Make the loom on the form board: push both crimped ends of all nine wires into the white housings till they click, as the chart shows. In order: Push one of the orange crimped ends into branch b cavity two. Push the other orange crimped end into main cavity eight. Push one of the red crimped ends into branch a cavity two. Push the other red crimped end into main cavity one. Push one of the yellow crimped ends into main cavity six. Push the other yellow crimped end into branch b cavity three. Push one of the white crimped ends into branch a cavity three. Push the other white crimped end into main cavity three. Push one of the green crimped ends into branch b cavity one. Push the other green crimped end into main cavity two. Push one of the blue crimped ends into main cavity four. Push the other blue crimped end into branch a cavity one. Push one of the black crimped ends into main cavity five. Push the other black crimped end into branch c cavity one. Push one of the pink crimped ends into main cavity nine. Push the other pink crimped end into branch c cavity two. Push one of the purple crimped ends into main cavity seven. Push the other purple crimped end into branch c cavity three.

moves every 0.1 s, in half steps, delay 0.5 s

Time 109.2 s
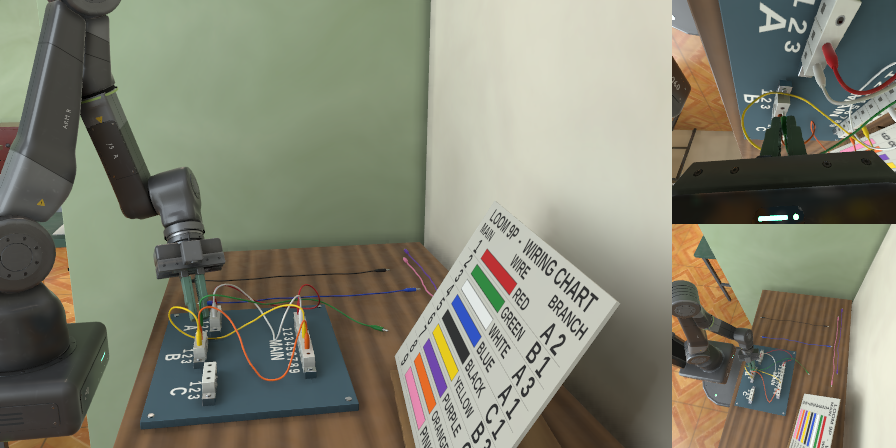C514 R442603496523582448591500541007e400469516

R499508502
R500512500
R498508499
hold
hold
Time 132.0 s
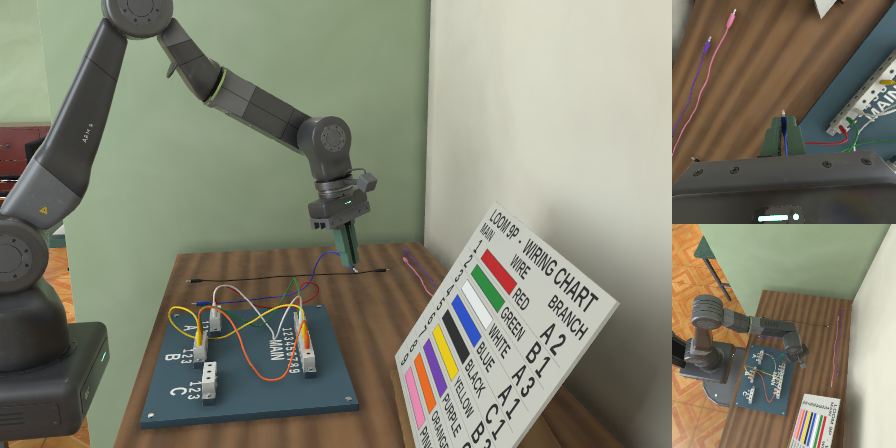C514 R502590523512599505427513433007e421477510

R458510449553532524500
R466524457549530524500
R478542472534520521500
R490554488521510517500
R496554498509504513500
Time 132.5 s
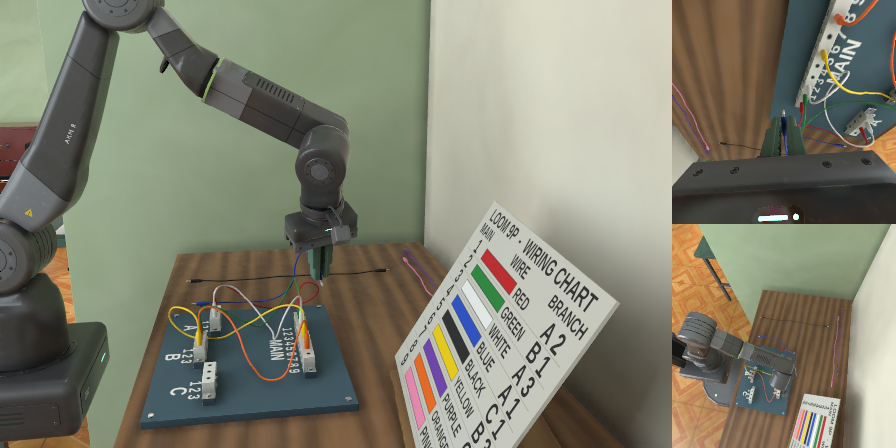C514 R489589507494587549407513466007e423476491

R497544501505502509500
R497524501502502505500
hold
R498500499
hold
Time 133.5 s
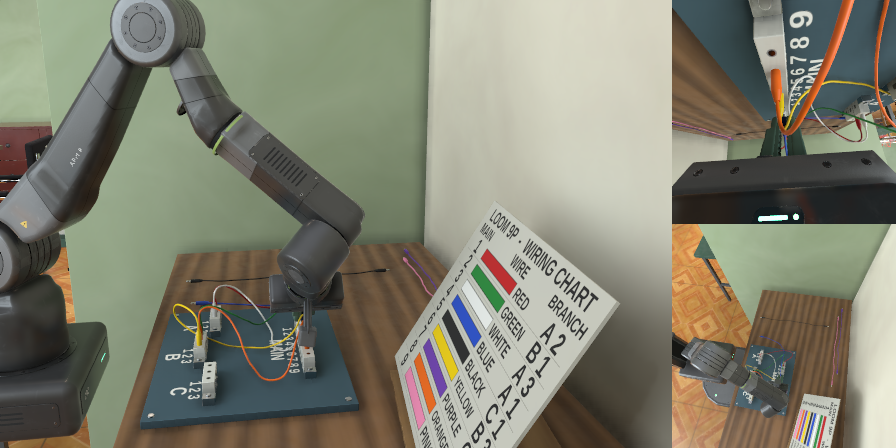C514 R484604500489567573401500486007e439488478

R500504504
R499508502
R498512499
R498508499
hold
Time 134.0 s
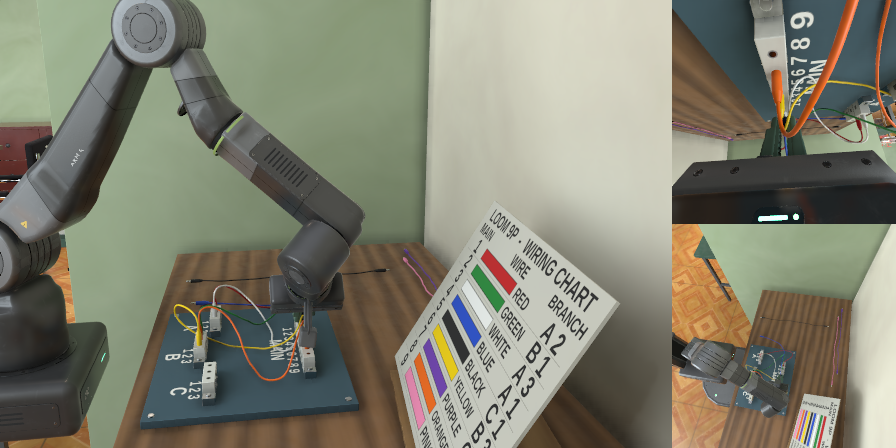C514 R484604501489567573401500486007e439489478

hold
hold
R498500499498500499512
hold
hold
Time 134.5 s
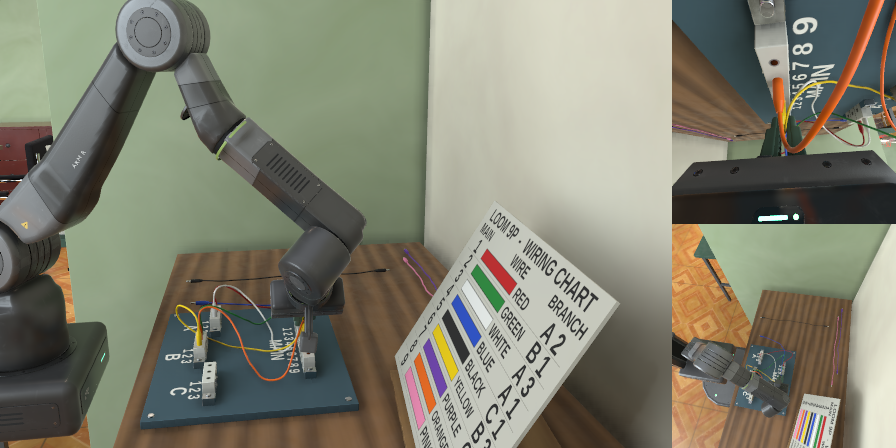C514 R485606501489567574401500485006e441490478

hold
R499494502
R497490501
hold
hold
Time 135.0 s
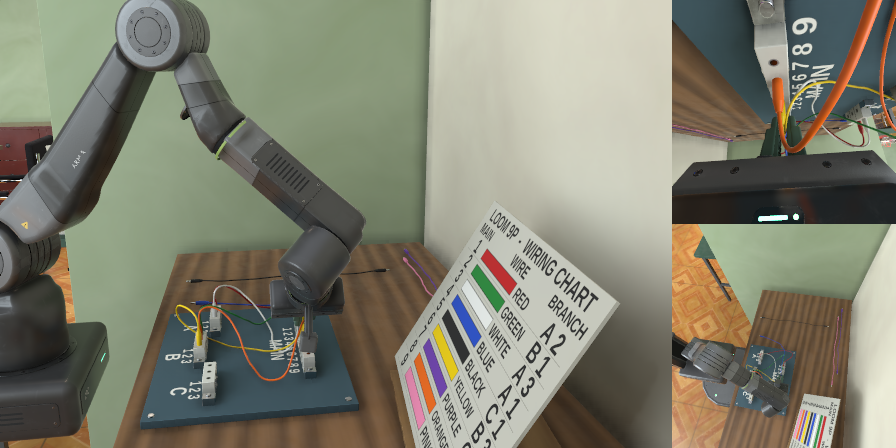C514 R485606501489567574401500485018e440490478

R499498502500500500481
hold
hold
R497500501
hold
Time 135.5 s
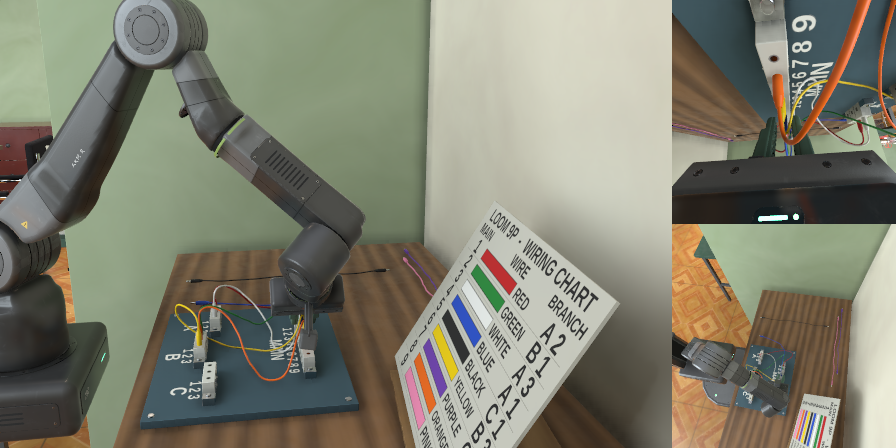C514 R485605501489567573401500486018e440489478

hold
hold
hold
R497506501
R497514501
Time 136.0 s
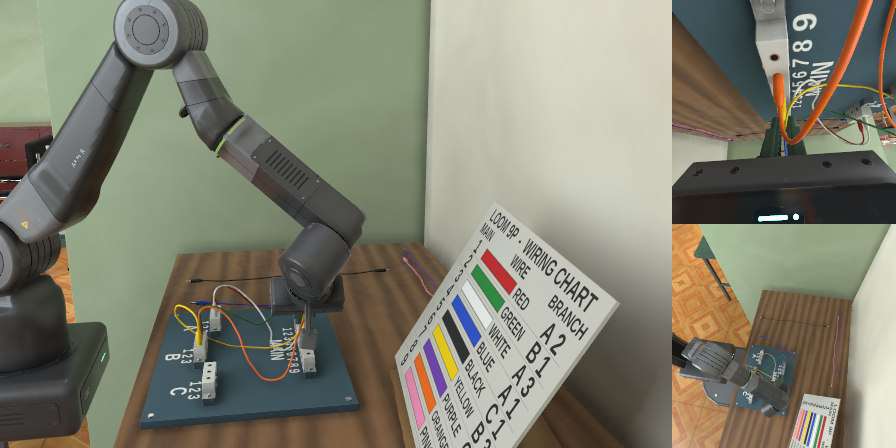C514 R485605501489567573401500486006e440489478

R497518501
R499522502
hold
R499512502496500498512
R499508502
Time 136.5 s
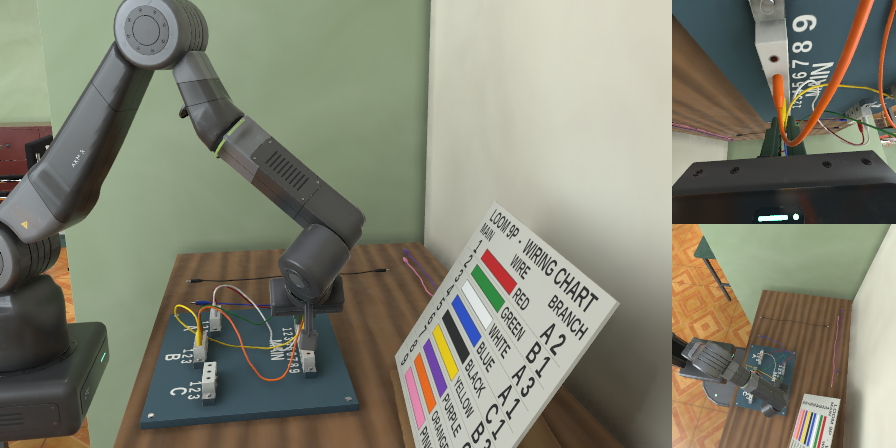C514 R484605501489566574401500485007e440490478

R499504502
R499500502
hold
hold
hold
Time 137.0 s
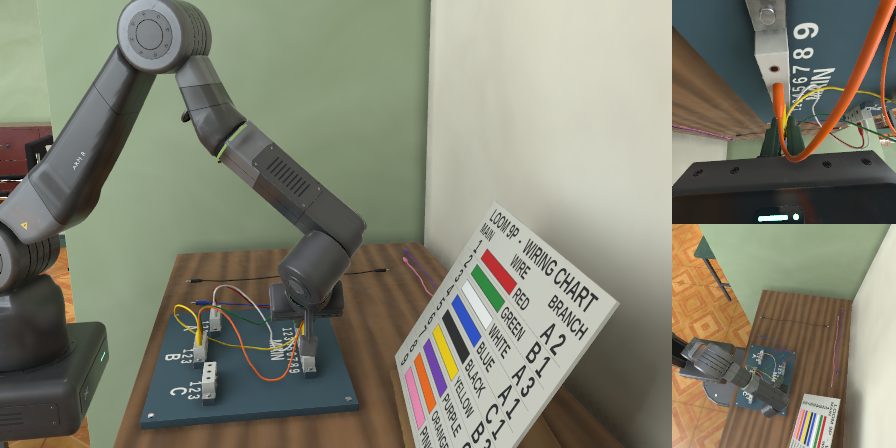C514 R484607501489566574401500485014e441491477

hold
hold
hold
hold
R498500504
hold
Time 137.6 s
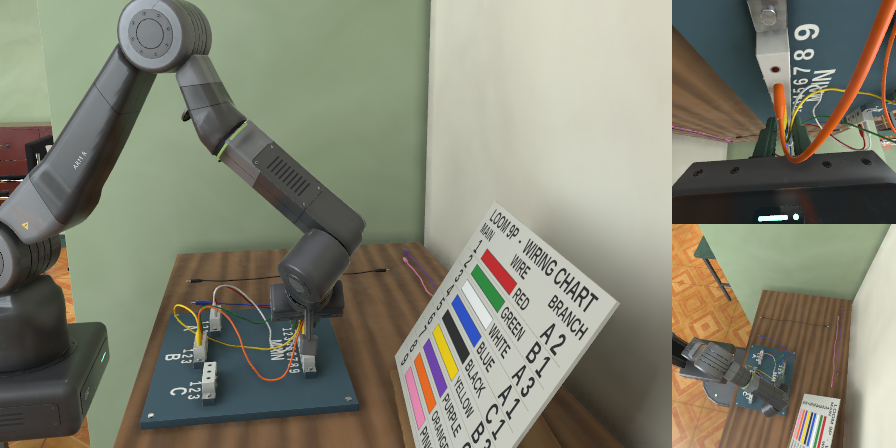C514 R485607501489567573401500485019e441490478

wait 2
R497474483498510504500
R495450469496520509500
R486438478491526518500
R476440499489528528500
R463448522488530539500
R454462540487530549500
R447480554484528557500
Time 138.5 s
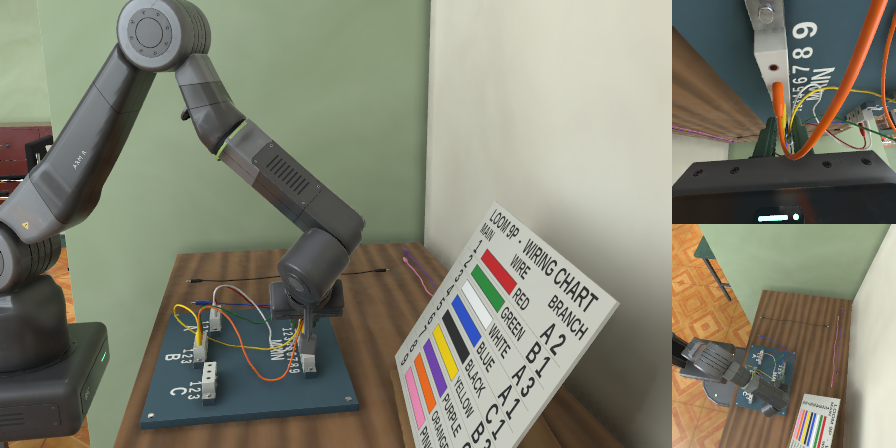C514 R485604498492568573400498491019e437487477

R443494561481526557500
R439502566476524557500
R439504566473524556500
R440504569469522554500
R440502569466522552500
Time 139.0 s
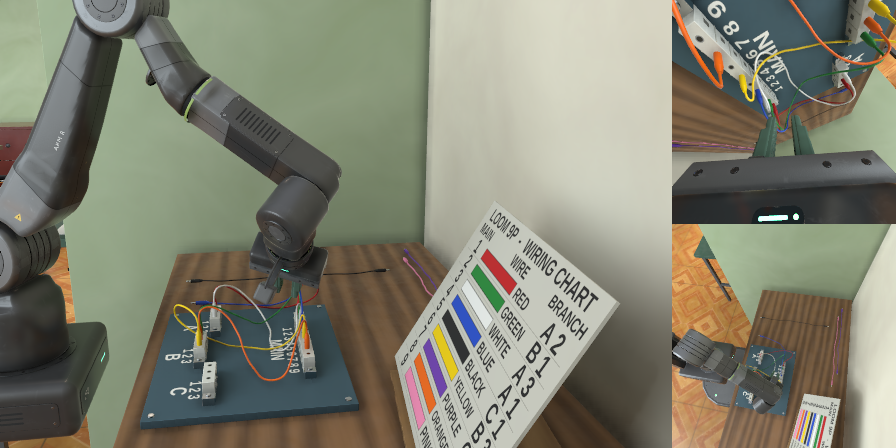C514 R476591502486572568409464520019e424477484

R438504568458520549500
R436504567454520544500
R436504571449520540500
R436506571446518534500
R437514570443516530500
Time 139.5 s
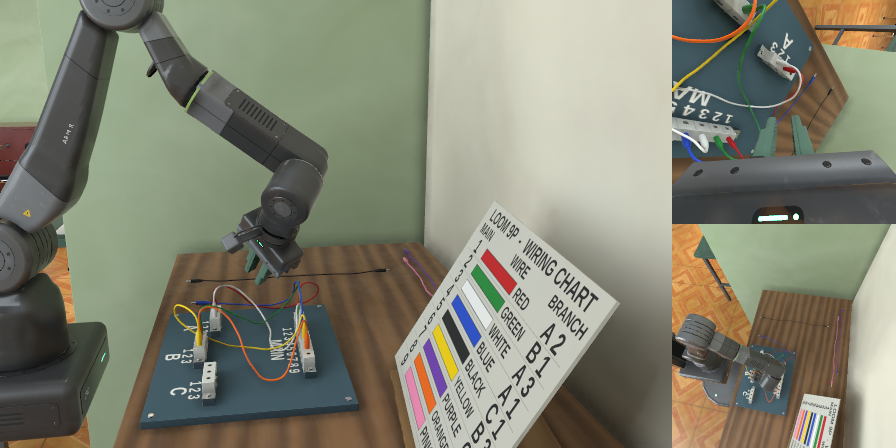C514 R460591521461574554445434551019e422476497

R440526564442514527500
R447552554444512524500
R454570544447510521500
R465566532459506516500
R477552520472504511500
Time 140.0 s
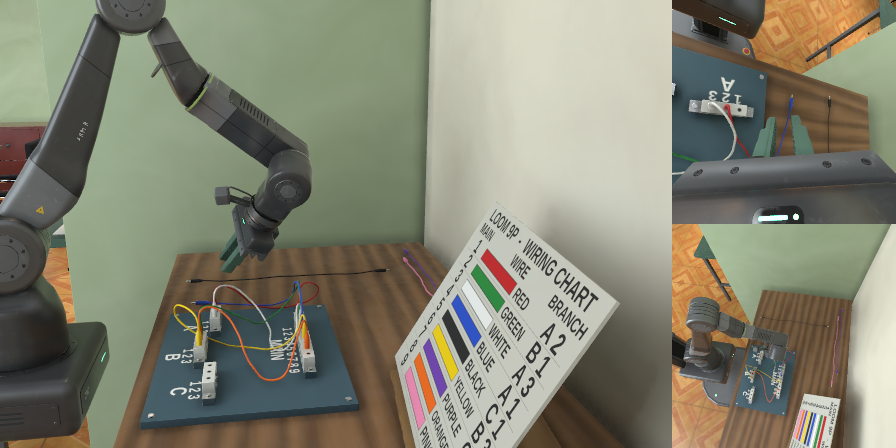C514 R442593540440575527481454586019e419477515

R487528509487502505500
hold
R499498497500500500500
hold
hold
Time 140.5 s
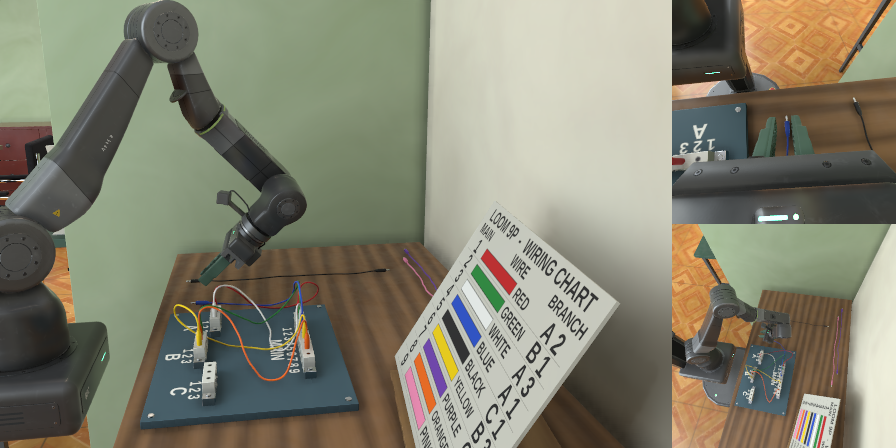C514 R430608553427568498494496600019e427491537

hold
hold
R497498496
hold
hold
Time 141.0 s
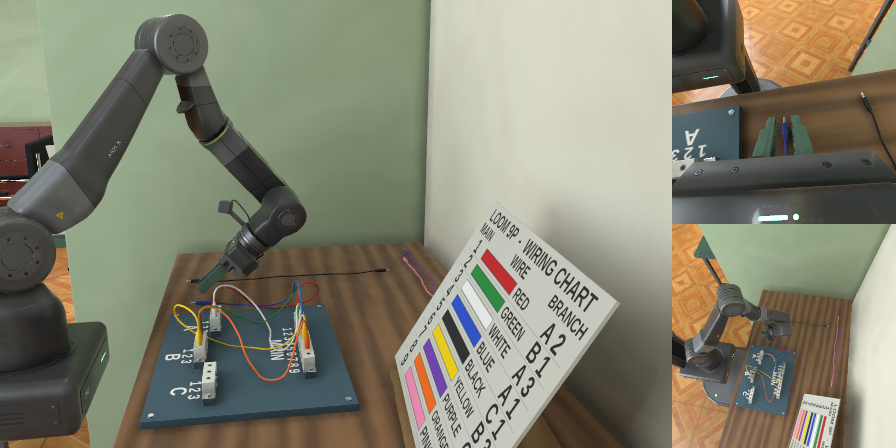C514 R429611554426567495494500600019e427492538

R499498497
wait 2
R498510499
R498522499
R498528499
R497524496
R497516496
R498510499
R498506499
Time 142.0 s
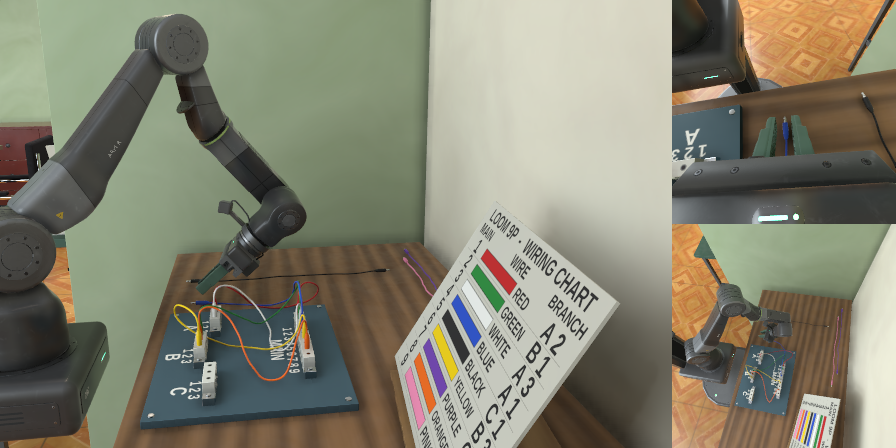C514 R429612553426567495494500600019e428493539

hold
hold
R499498497501500498481
hold
hold
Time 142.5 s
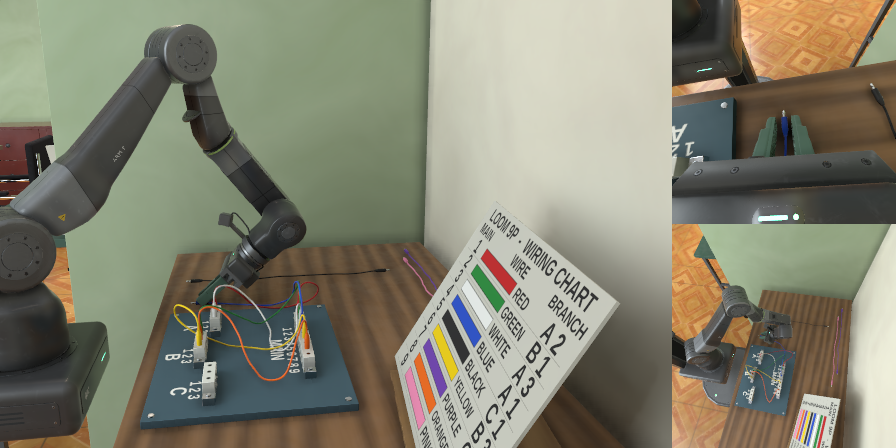C514 R429618553426567495494500600019e431496541

hold
hold
hold
hold
hold
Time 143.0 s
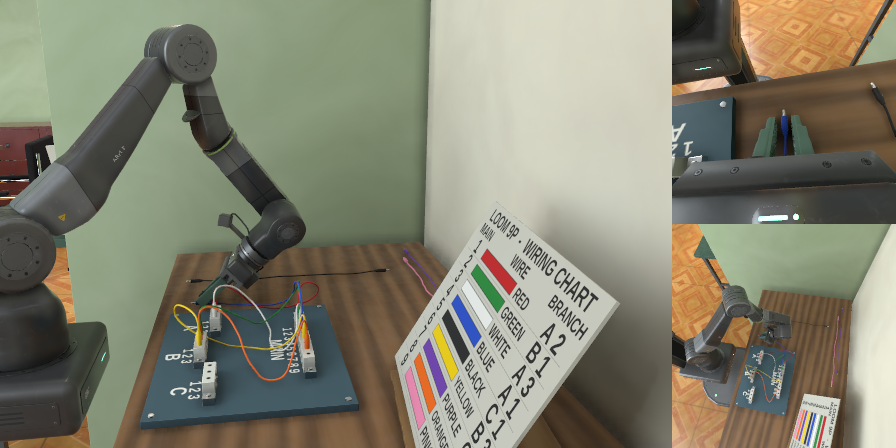C514 R429618553426567496494500600007e430496540

R501472494497502492500
R504442487489506481500
R505422480478510467500
R510416476469516458500
R511418472467520453500
R512426470468524451500
R512438470469528449500
R512448470471530450500
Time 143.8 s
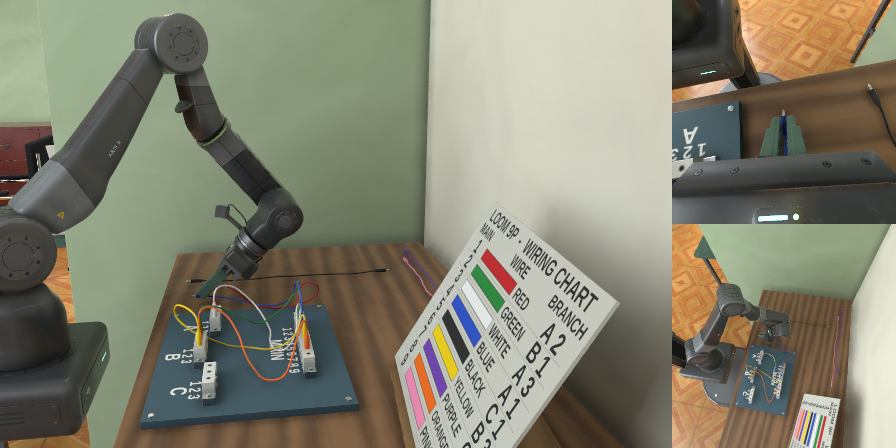C514 R430609551433574494498507600007e420485534

R511458472476530453500
R513464473480530455500
R514468471484532455500
R513470469490532453500
R514466467496534449500
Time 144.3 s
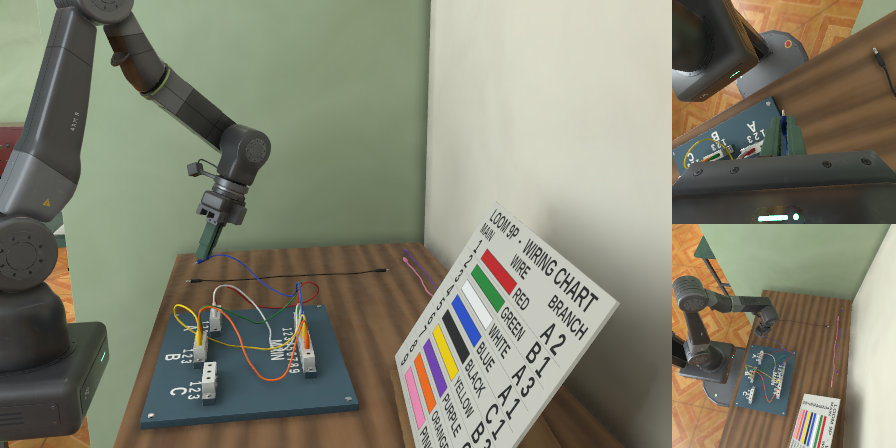C514 R434590544469593479529530591007e395469519

R514462467501536447500
R513460469507534450500
R512462470509532453500
R513466469513532455500
R515478469514532458500
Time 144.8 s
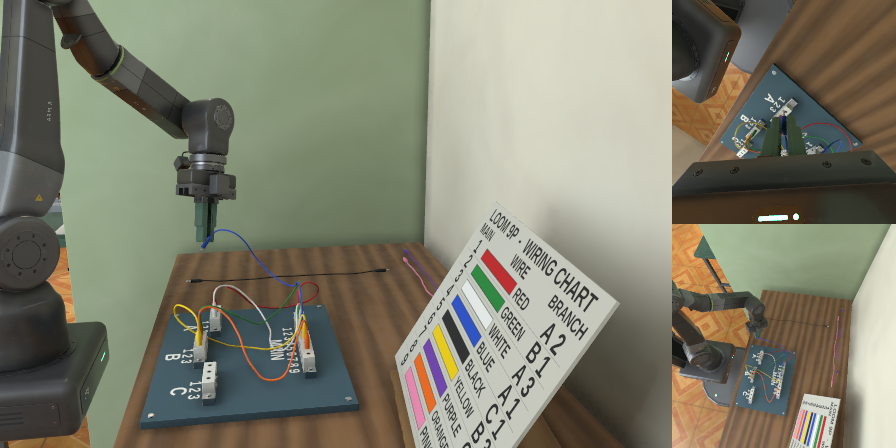C514 R437580536503595469566521572007e381464507

R512526475497526474500
R508578484479518492500
R506602496469510505500
R501600498467504513500
R499586497472502515500
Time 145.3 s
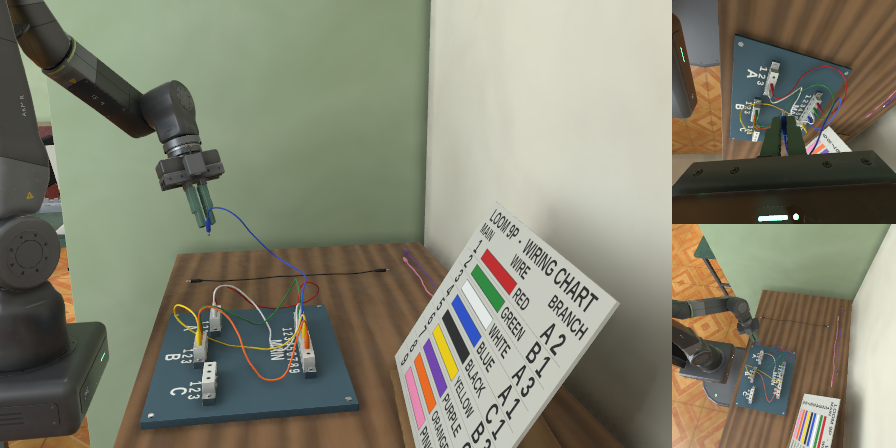C514 R441570528536588471586480546007e370462492

R499570497480500515500
R499556497485500513500
R500542500489500508500
R500522500494500504500
hold
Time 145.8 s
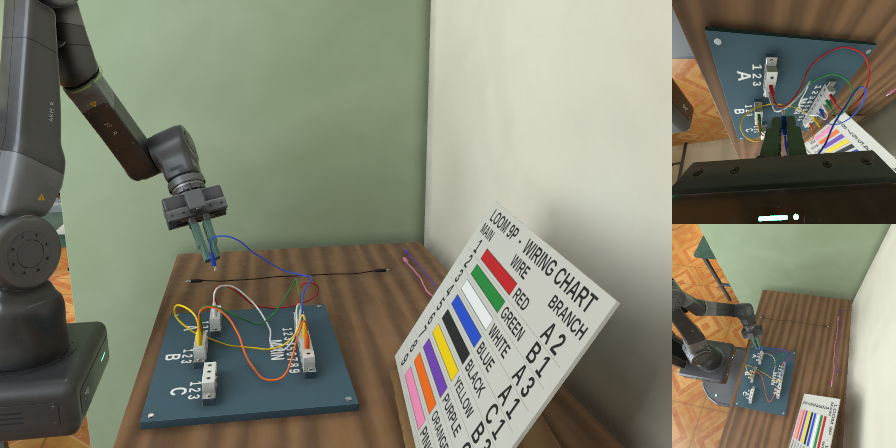C514 R443592525533578448591488540007e390470525

hold
hold
R497502496
R497506496
R499510497
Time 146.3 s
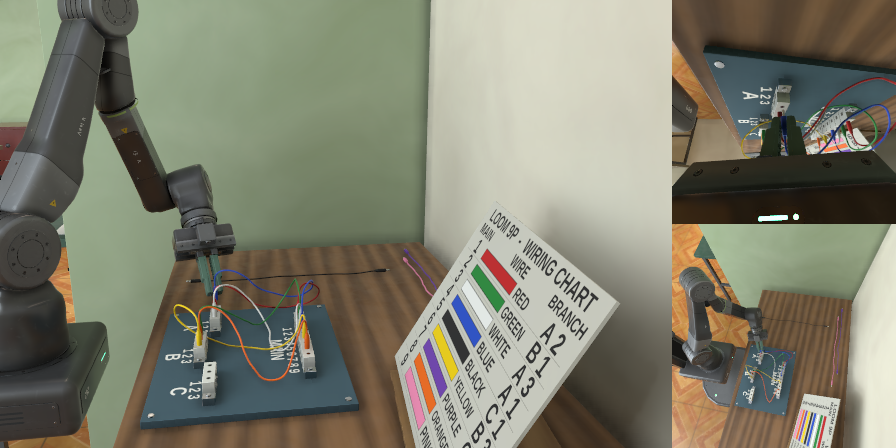C514 R443603525527574439591500540007e398477537

R498512499
R498508499
hold
hold
R499508497
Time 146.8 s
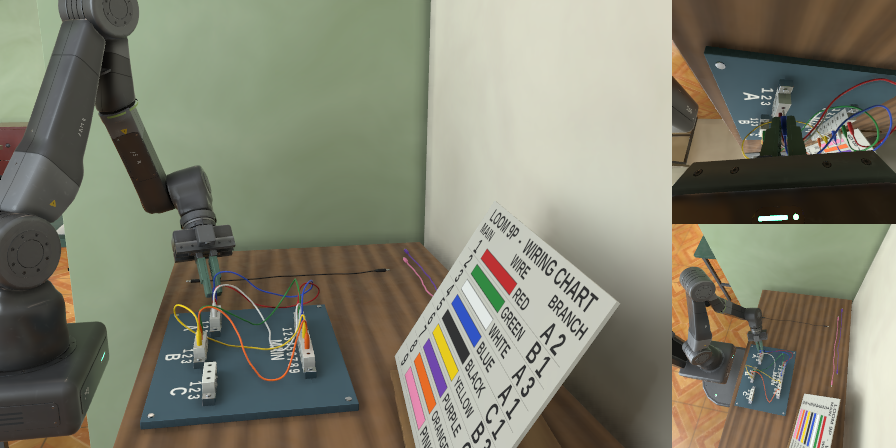C514 R442604525527574439591500540007e398477538

R499516497
R498518499
R499520497
R499514497
R499510497503500504512
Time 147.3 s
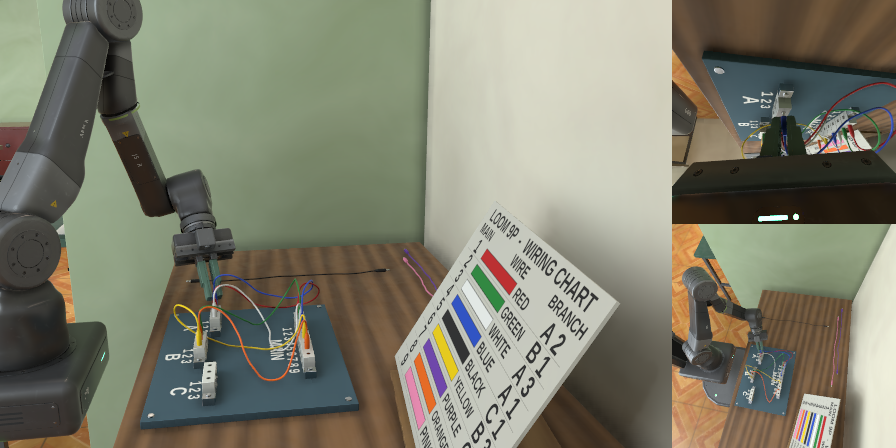C514 R442606525528574439591499541007e399478540

R499506497
R499500497
hold
hold
hold
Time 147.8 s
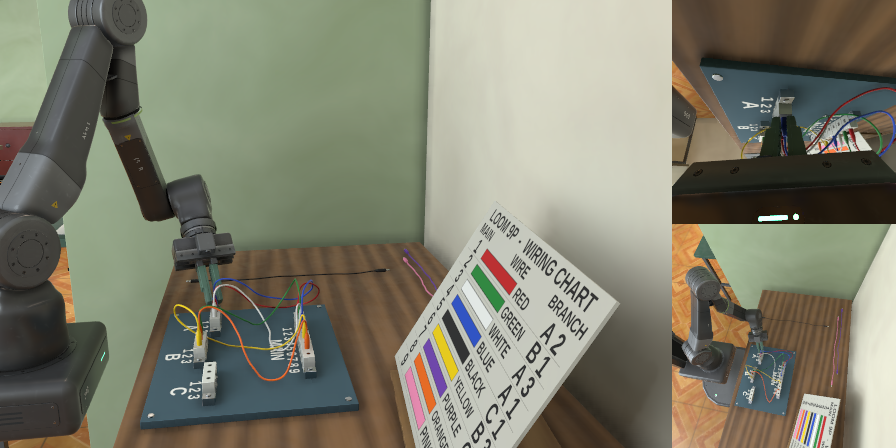C514 R442607525528573438591500541007e400480542

hold
hold
R492478516504494500500
R485456535511488501500
R479444543513484506500
R479444548512484512500
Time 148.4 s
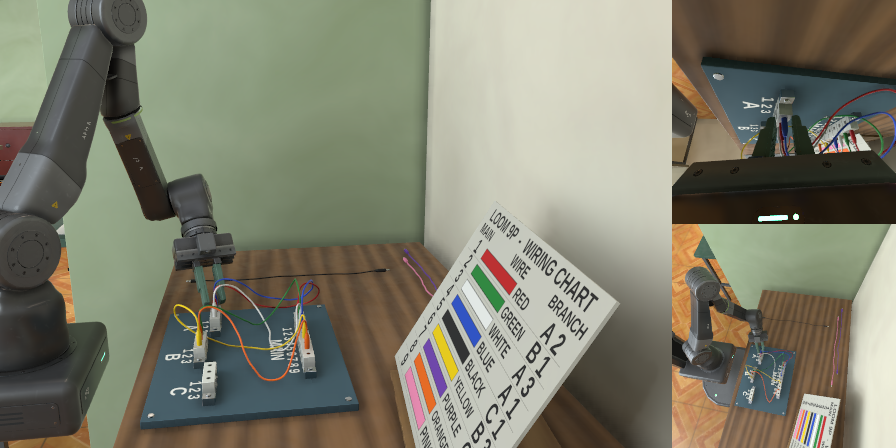C514 R442608525527574439591500541019e400479541

R478450554511482523500
R478458558509480536500
R476474564506480547500
R477490566506478556500
R477500565509476560500
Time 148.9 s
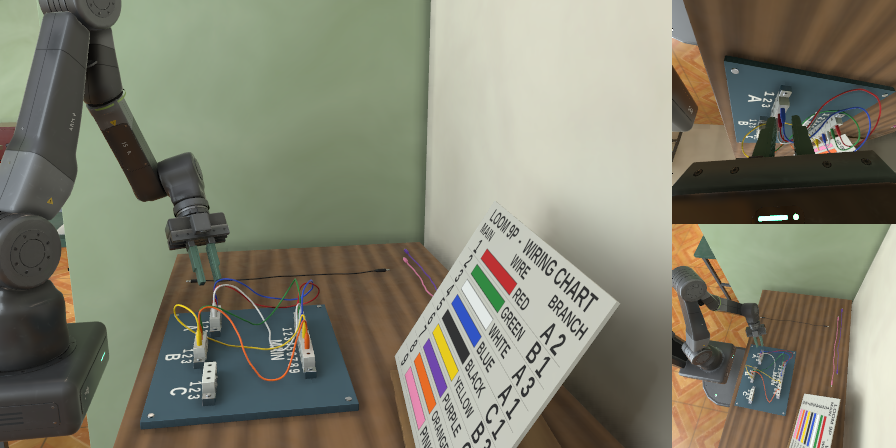C514 R438597534529580448586501550019e389471530

R479504561511476559500
R479506557517476557500
R481506553522476555500
R482506551527474553500
R480506550530474552500
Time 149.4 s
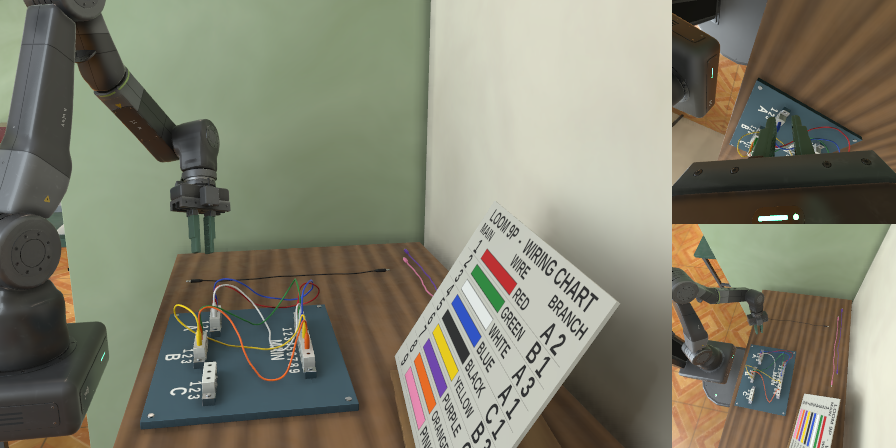C514 R432590552500591458566531568019e389471529

R481508548531476551500
R482510547534476548500
R482518547536476549500
R482528547536478549500
R482550547534482545500
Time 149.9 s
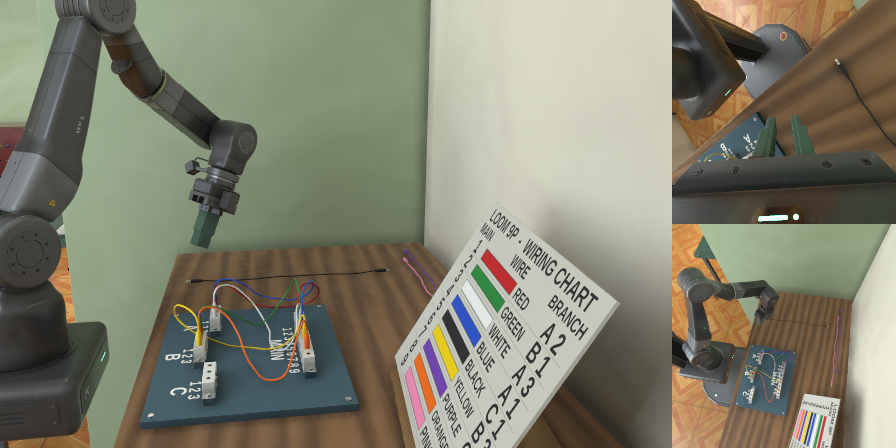C514 R426592568461588473527539588019e399477537

R483566543527484540500
R487564531520488532500
R490550520514494522500
R494526508506498510500
R496508500
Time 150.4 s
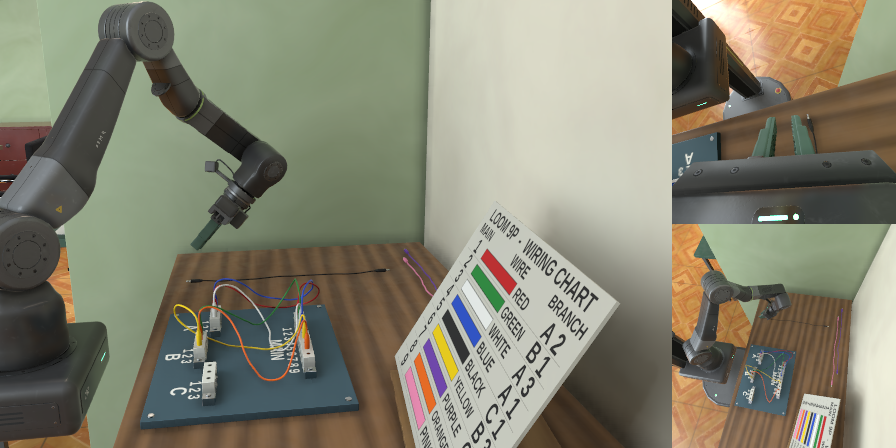C514 R421599581429569487494512599019e414490548

hold
R499498497500500500500
hold
R498502499
R498512499
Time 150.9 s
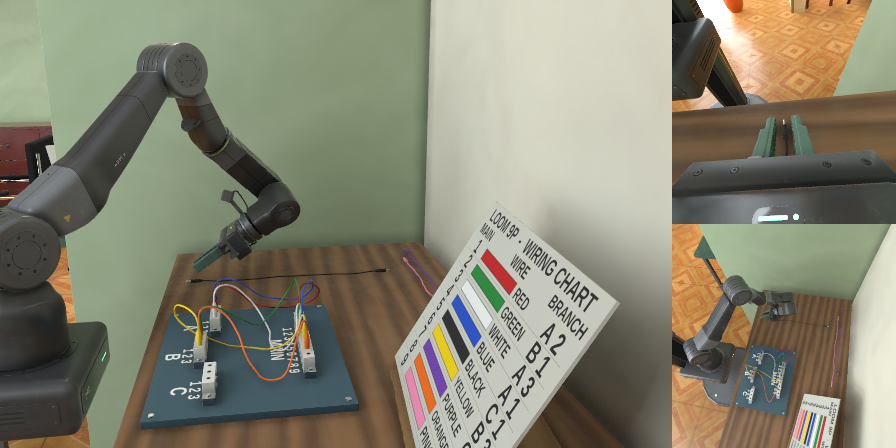C514 R419610587419557489487500599019e422503557

R499522497
R497524496
R496522498
R496518498
R499512497
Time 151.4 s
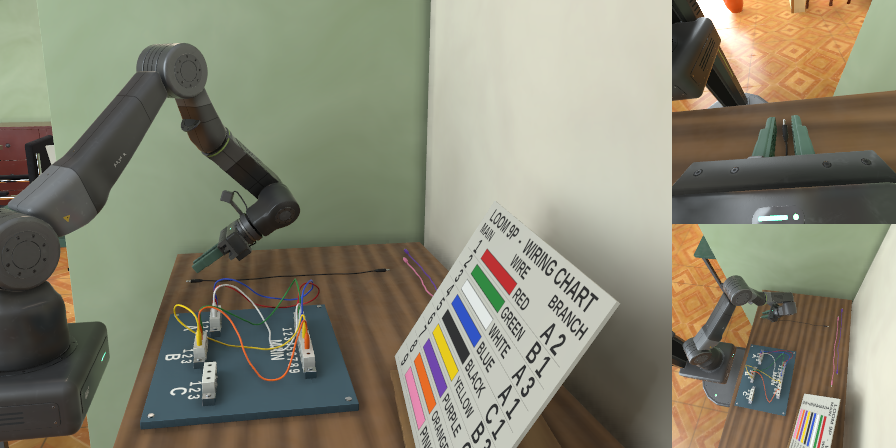C514 R419612587419557489487500599019e422504558

hold
hold
R498498499501498498481
hold
R498498499500500500500
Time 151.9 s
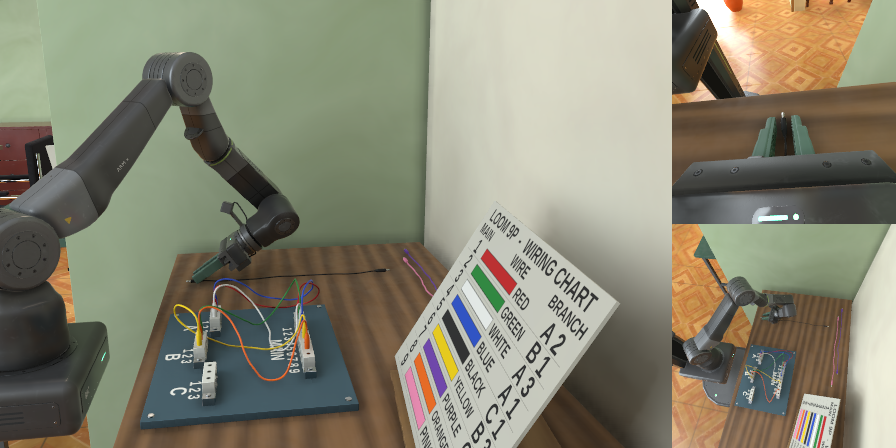C514 R419617587419557489487500599019e424507560

hold
hold
hold
hold
hold
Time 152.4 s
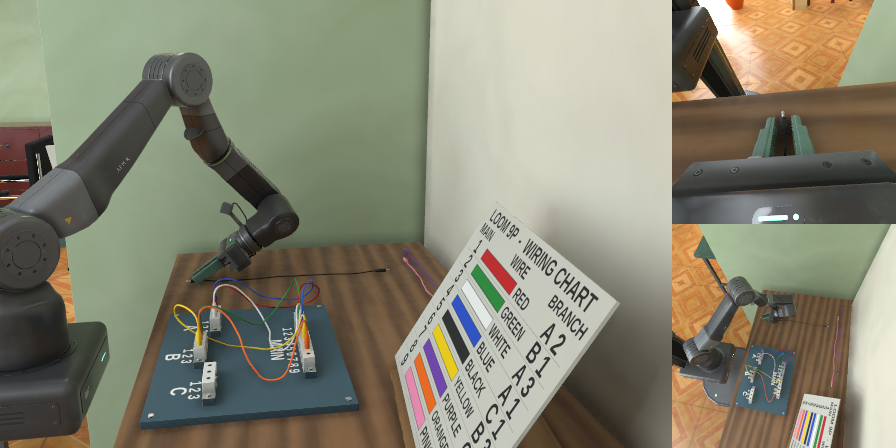C514 R419617587419557489486500599014e424507560

R507476486509504495500
R518452473517508493500
R527438458527512486500
R534438448533514483500
R541438438538516476500
R546442433542516469500
R549444426543518461500
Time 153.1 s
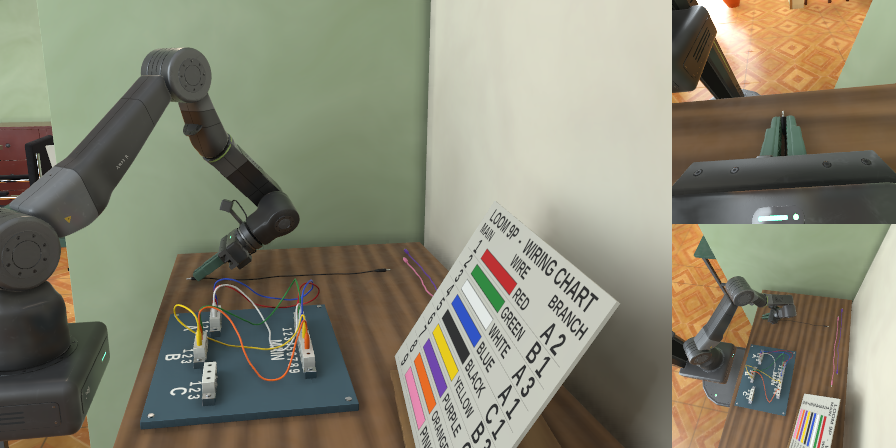C514 R421612584420560495490494599007e423501554

R554448422540518455500
R559460415533518451500
R562476410528518447500
R567486404521516443500
R571492401511516441500
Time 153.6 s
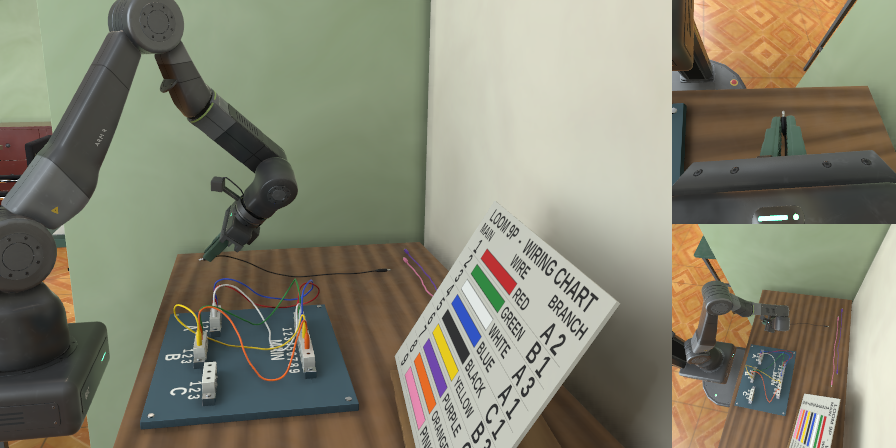C514 R433596567440573532498459591007e416479525

R571494399503514439500
R572496397495512437500
R572496397488510438500
R575496396479508438500
R576494395470506443500
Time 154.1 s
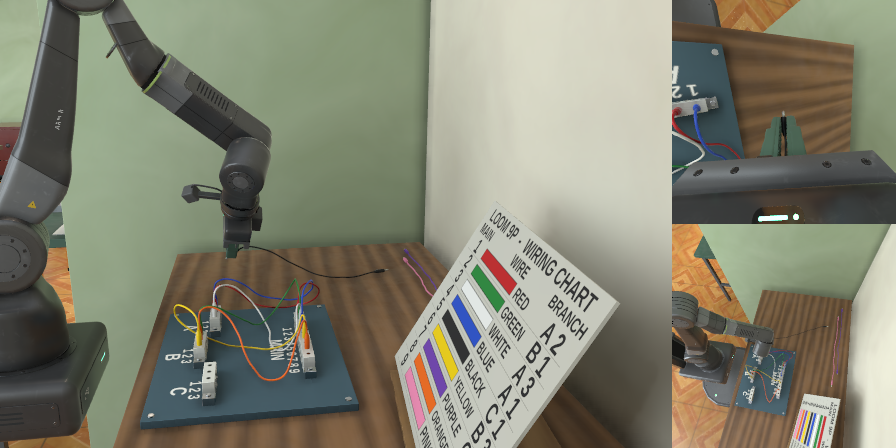C514 R451590542488581557485442580007e402467502

R575496396465504449500
R571508405461502457500
R559524420462500468500
R537544451475500488500
R516558481488498503500
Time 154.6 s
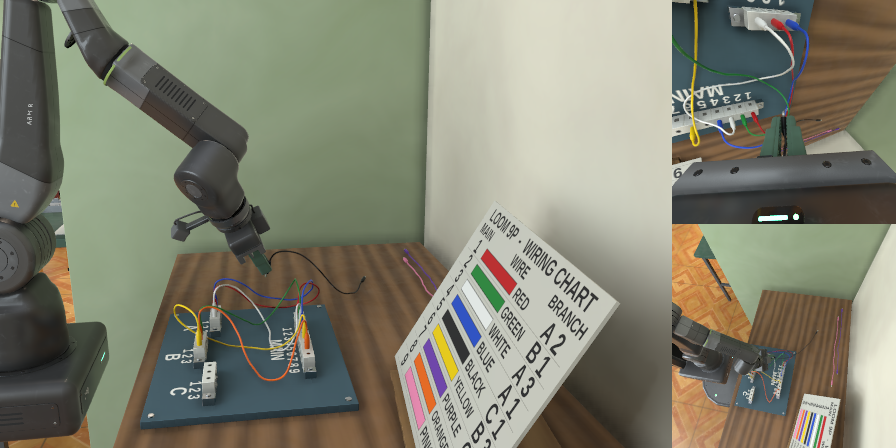C514 R471588513539580545464468588007e394465493

R505558498493498510500
R501546503496498509500
R498524504
R498510499
hold
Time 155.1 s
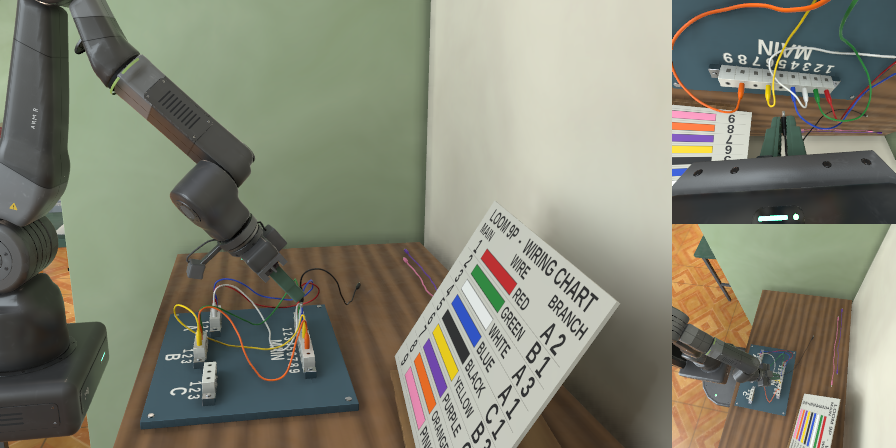C514 R484597496556579524460500592006e405468491

R498502499501502503500
hold
hold
R500502500500500500500
hold
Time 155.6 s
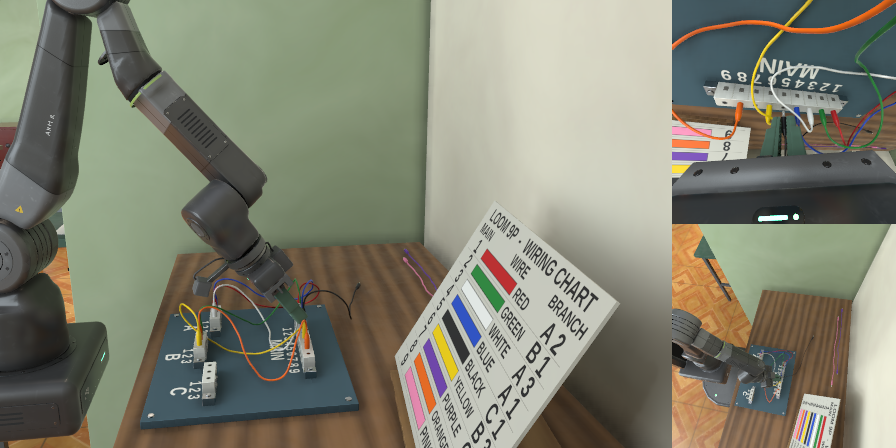C514 R484603496553582523459501591006e412471491

hold
R497504501
R497510501
R500514500
R500516500
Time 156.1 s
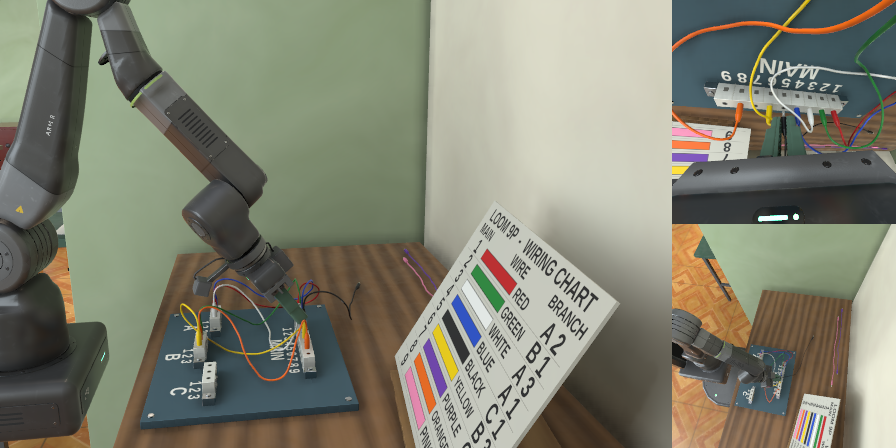C514 R484603496553582523459501591006e412471491

hold
hold
hold
R499512502
R499520502
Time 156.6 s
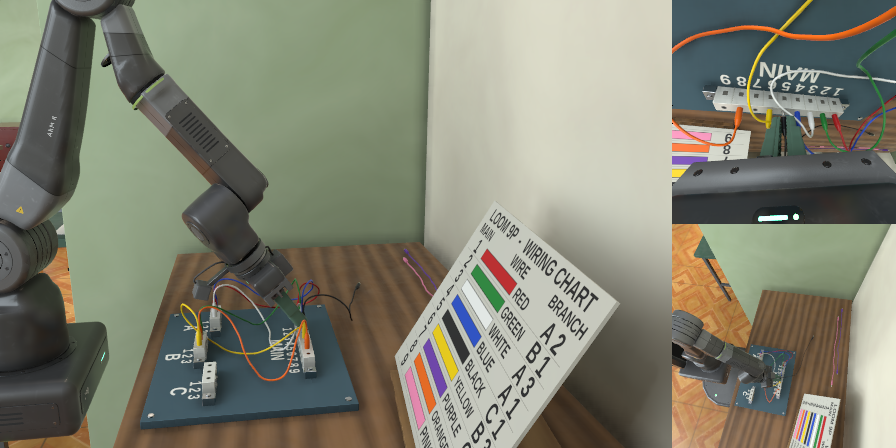C514 R484605496553582523459501591007e414472491

R500522500
R500524500
R500522500
R500514500501500503510
R500510500500500504504
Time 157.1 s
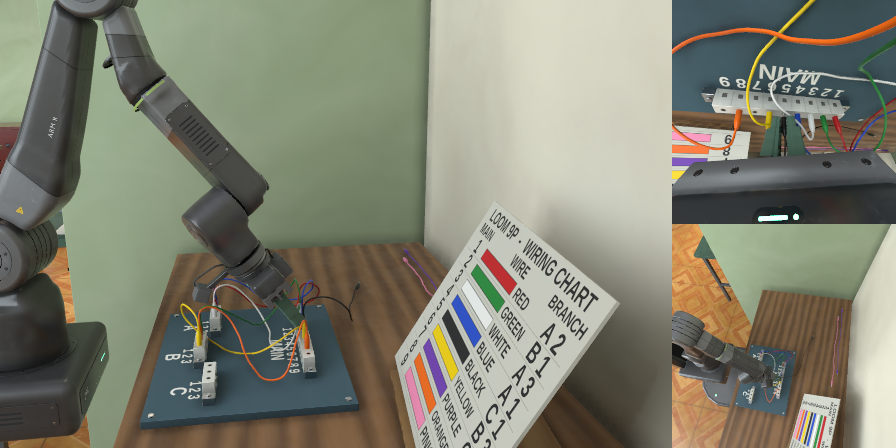C514 R484606496553581523460501591007e415472490

R500504500
hold
hold
hold
hold
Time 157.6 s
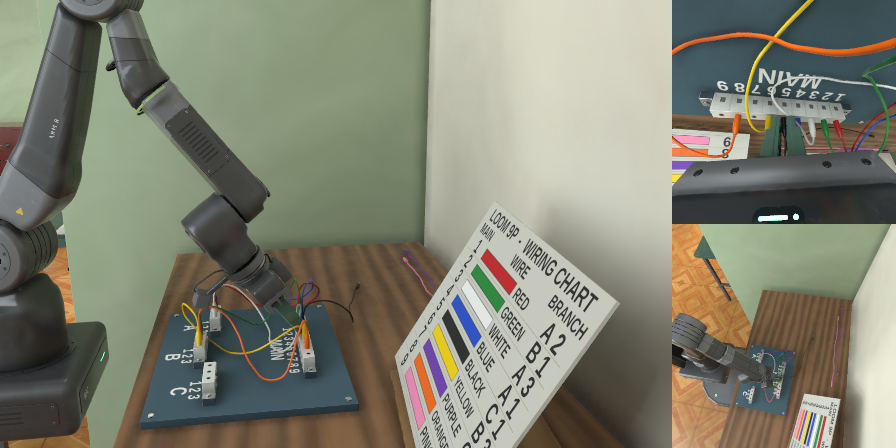C514 R484607496553581524459500591009e417473490

hold
R486478497492492494500
R475456497481482489509
R479446506475472483500
R492448521469464481500
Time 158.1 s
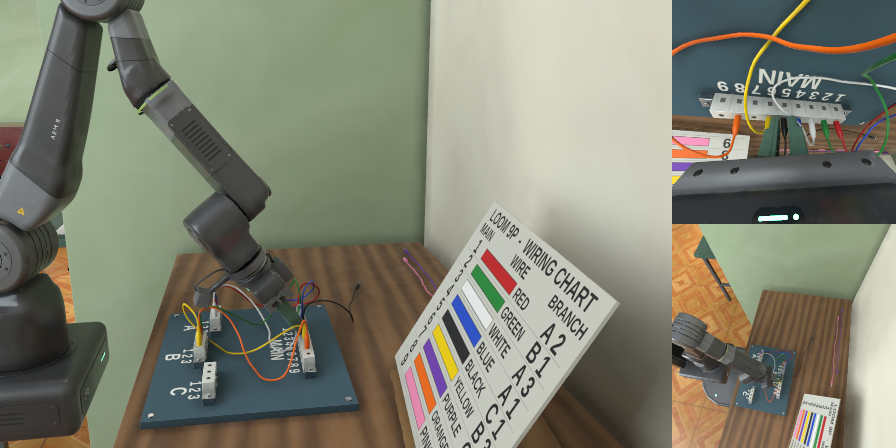C514 R484607496552582523459500591010e416473490

R503454535468462478500
R514460549469462476500
R529474572468460475500
R543484594466458474500
R552496608465456472500
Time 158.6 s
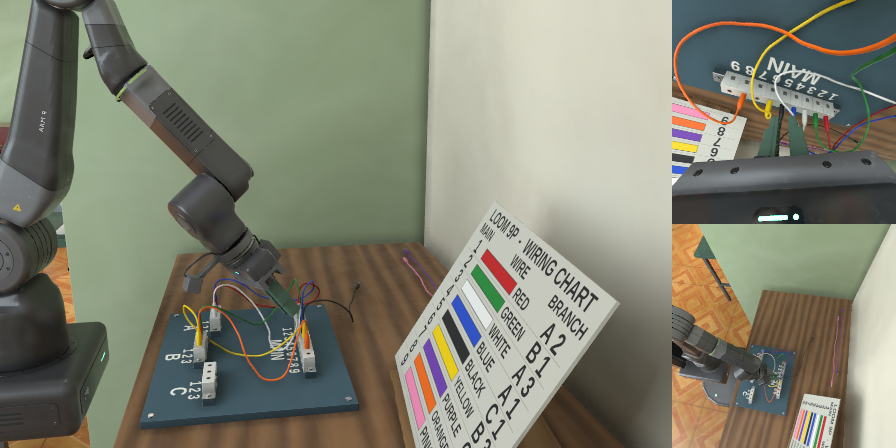C514 R481597497558579519443522579014e403467493

R554500613463456471500
R551502605463456471500
R545500591462458473500
R537500576461458474500
R528500561461456474500
